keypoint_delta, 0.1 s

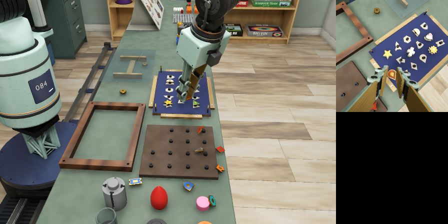R 60 502 785, -17 95 26, 76 -4 65, 24. Base. Camera 589, 0 60 80, 100 0 0

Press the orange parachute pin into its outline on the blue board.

R524504551506493530473496496 B500500500
